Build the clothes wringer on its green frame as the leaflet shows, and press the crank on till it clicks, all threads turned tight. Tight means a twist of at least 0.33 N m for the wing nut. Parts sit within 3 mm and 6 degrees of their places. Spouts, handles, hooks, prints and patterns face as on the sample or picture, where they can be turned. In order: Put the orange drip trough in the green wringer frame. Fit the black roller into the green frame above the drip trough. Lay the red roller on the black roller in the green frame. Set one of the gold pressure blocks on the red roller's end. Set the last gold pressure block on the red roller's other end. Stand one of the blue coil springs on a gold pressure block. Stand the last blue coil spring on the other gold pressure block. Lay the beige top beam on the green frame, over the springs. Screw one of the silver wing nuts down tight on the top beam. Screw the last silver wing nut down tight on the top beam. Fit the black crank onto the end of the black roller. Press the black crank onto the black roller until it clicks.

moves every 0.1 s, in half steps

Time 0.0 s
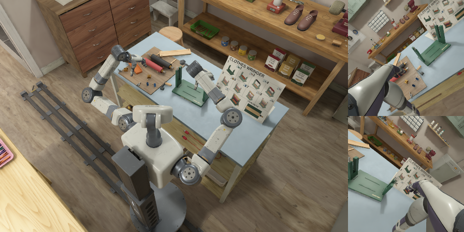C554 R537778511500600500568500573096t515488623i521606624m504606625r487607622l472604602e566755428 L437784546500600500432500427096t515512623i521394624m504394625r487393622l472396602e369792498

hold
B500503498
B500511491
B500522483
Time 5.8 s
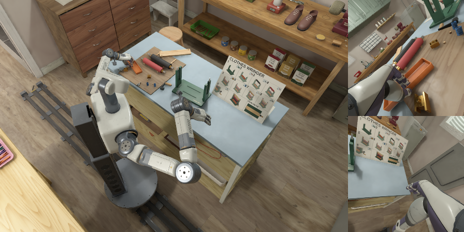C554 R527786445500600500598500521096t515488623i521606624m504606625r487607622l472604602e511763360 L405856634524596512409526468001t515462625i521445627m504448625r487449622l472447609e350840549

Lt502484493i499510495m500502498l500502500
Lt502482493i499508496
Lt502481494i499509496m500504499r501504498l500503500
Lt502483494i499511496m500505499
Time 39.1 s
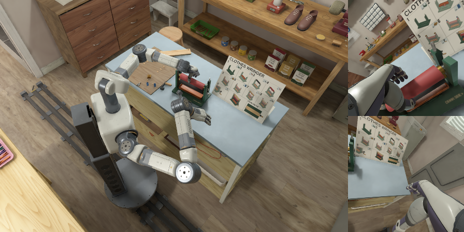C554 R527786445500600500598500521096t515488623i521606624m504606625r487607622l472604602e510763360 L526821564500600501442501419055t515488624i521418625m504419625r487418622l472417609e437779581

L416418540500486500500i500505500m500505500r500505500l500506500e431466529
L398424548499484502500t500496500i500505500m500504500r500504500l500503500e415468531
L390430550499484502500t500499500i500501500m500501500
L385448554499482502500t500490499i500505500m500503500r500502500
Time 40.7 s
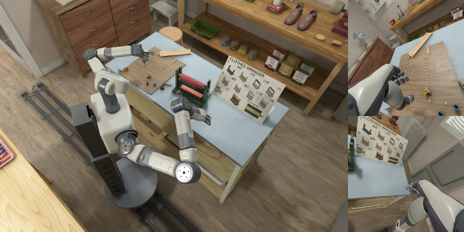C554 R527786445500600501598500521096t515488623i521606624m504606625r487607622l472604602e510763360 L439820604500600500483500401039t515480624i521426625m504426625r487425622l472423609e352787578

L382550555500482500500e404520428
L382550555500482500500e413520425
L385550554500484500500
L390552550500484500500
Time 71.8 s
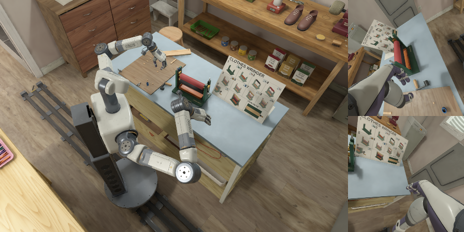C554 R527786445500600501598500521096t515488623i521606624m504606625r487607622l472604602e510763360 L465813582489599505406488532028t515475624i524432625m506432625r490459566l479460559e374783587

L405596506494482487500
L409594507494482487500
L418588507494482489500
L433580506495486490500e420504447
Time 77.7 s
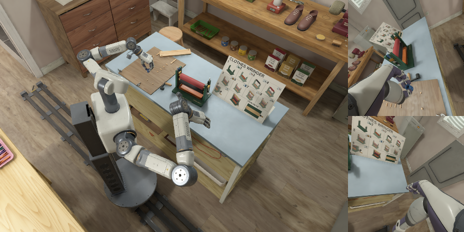C554 R526786441500600501599500517096t515488623i521606624m504606625r487607622l472604602e506763357 L447818583500600500403500526009t515464624i523440625m506442624r490457556l478459551e346785574

B490517445
B489519436
B487521429
B485521426
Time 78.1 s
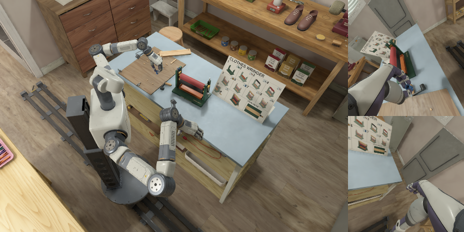C554 R514786422500600500600500496096t515488623i521606624m504606625r487607622l472604602e481763346 L466818578500600500411500546009t515464624i523440625m506442624r490457556l478459551e363785588

B483521425
B483519429
B484516436
B486513446
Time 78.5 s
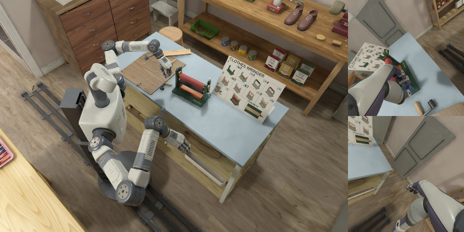C554 R496786406501600500597499476096t515488623i521606624m504606625r487607622l472604602e448763337 L481818568500600500422500563009t515464624i523440625m506442624r490457556l478459551e384785599

R503502499499500502500 L503500499 B489509457
B493505472
B497502487
hold
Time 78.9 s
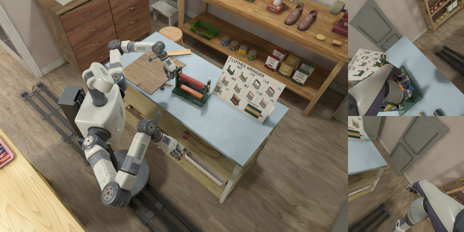C554 R490786400500600500595500469096t515488623i521606624m504606625r487607622l472604602e433763335 L486818563500600500427500568009t515464624i523440625m506442624r490457556l478459551e393785601

hold
hold
Lt499492497i499506498m500503499
hold
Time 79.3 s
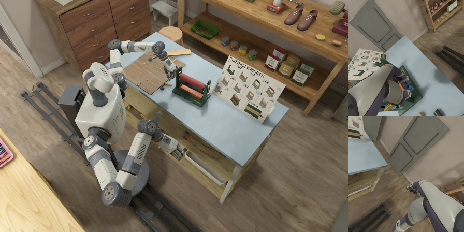C554 R490786400500600500595500469096t515488623i521606624m504606625r487607622l472604602e434763335 L486818563500600500427500568009t514465624i523440625m506442625r490457556l478459551e393785601

hold
hold
L512496496
L529490492503498503500
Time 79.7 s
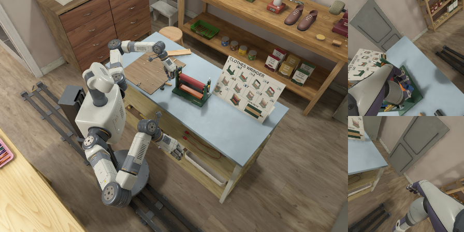C554 R490786400500600500595500469096t515488623i521606624m504606625r487607622l472604602e434763335 L487818562500600500426500568009t514465624i523440625m506442625r490457556l478459551e393785601

L555480485504496506500
L577474479507496509500
L601466473509496510500
L617460469511494511500t502491498
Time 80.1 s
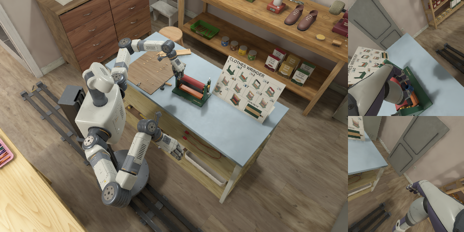C554 R490786400500600500595500469096t515488623i521606624m504606625r487607622l472604602e434763335 L503812559494600505425492566009t514465624i523440625m506442625r490457556l478459551e412783602

L625456465511494511500
L626456463510492513500
L623456464510492513500e652480441
L625456465510494513500e644468428
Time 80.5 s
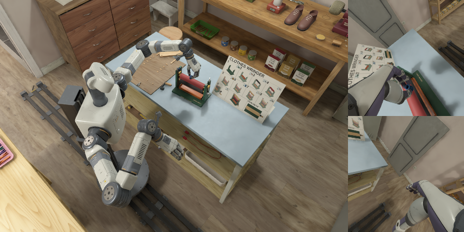C554 R490786400500600500595500469096t515488623i521606624m504606625r487607622l472604602e434763335 L527804552485598510423482561009t515465624i523440625m506442625r490457556l478459551e443781595

L623458466513494511500e634458415
L617462469511494511500
L603470472510494508500
L587482476508496507500
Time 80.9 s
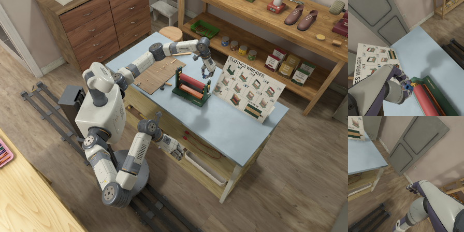C554 R490786400500600500595500469096t515488623i521606624m504606625r487607622l472604602e434763335 L548797546477596515422472557009t515465624i523440625m506442625r490457556l478459551e467774577

L560498485507498505500
L535510492506498502500
hold
L504506501
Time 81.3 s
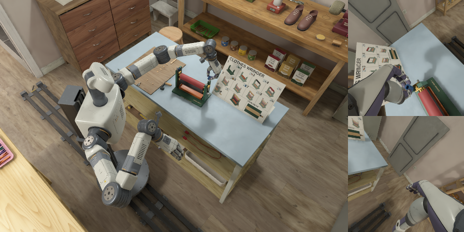C554 R490786400500600500595500469096t515488623i521606624m504606625r487607622l472604602e434763335 L554798545474595518422469555009t515465624i523440625m506442625r490457556l478459551e475772568

hold
hold
hold
L502514501
L502530501
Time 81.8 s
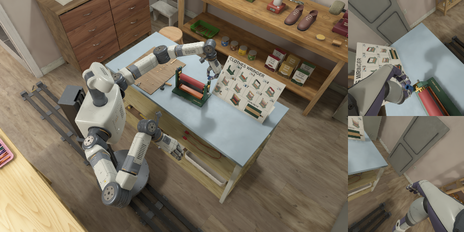C554 R490786400500600500595500469096t515488623i521606624m504606625r487607622l472604602e434763335 L555799545475595518422469555009t515465624i523440625m506442625r490457556l478459551e475772568

L502544501501500503500
L501550498
L501548498
L500542500
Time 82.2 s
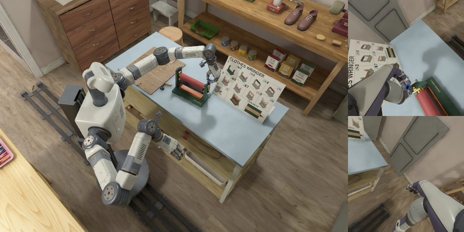C554 R490786400500600500595500469096t515488623i521606624m504606625r487607622l472604602e434763335 L555808545474595519423468555009t515465624i523440625m506442625r490457556l478459551e475776570

L500532500
L500526500
L500520500
L500516500
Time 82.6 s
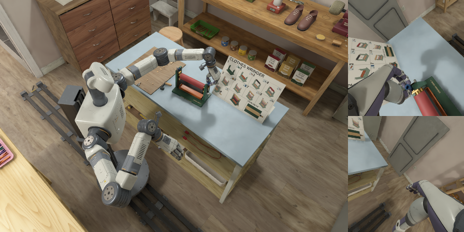C554 R490786400500600500595500469096t515488623i521606624m504606625r487607622l472604602e434763335 L555813545474595519423468555009t515465624i523440625m506442625r490457556l478459551e474779571

L500510500
L500504500
hold
hold
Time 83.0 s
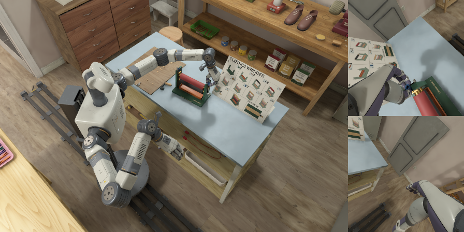C554 R490786400500600500595500469096t515488623i521606624m504606625r487607622l472604602e434763335 L555814545474595519423468555009t515465624i523440625m506442625r490457556l478459551e474780571

L500500500t500496498i500503499m500502499
L500498500t499500500i500500501m500500501
Lt500502500i500498500m500498500
Lt500504500i500496500m500495500
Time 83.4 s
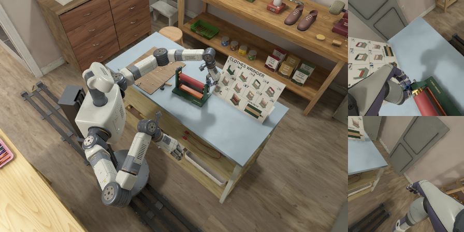C554 R490786400500600500595500469096t515488623i521606624m504606625r487607622l472604602e434763335 L555814545474595519423468555011t514467624i524439626m506441625r490457556l478459551e474779571

Lt500510500i500490499m500489500r500501502l500501501
L500496500r500504503l501503503
L500484500i500495500r500501505l501502505
L500468500t501502500r500501504e502480494
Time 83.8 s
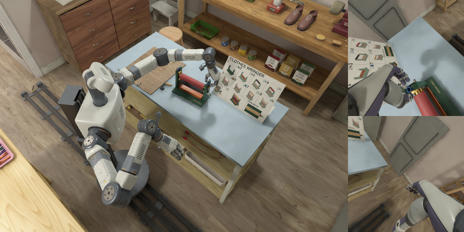C554 R490786400500600500595500469096t515488623i521606624m504606625r487607622l472604602e434763335 L555813545474595519423468555030t514476624i524430625m506431625r490460559l479461554e474779571

L500446500r500499505l500500502e509466488
L500430500r500501505l500499503
L500432500
L500452500r500500502l500500503
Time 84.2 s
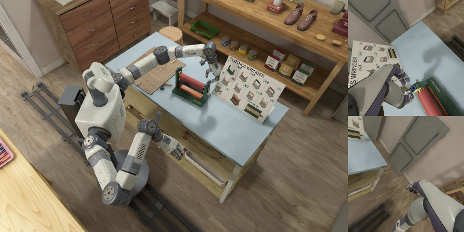C554 R490786400500600500595500469096t515488623i521606624m504606625r487607622l472604602e434763335 L555802545474595519423468555031t515476624i524430625m506430625r490460565l478460558e475773568

L500474500r500500501
hold
hold
hold
Lt500501500i500498500
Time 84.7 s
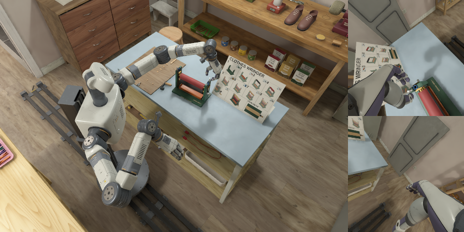C554 R490786400500600500595500469096t515488623i521606624m504606625r487607622l472604602e434763335 L555798545474595519423468555031t515476624i524430625m506430625r490460566l478461559e475771567

Lt500508501i500490502m500494501r500501505l501501501
Lt500521502i499480502m500482502r499499525l502503513
Lt500530499i498471499m499476502r496474550l499491538
Lt500527497i498475497m498475500r497442549l493458547
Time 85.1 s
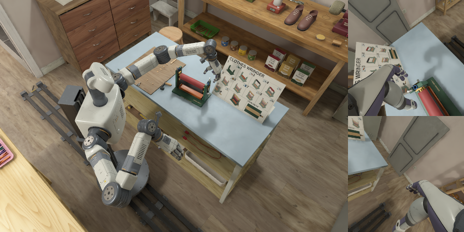C554 R490786400500600500595500469096t515488623i521606624m504606625r487607622l472604602e434763335 L555798545474595519423468555078t515500625i522404627m505410628r488450607l479460588e476771567

Lt500517497m498480498r498441529l491438529
Lr500458505l494446505
Lr501482498l498471493
Ll501489495
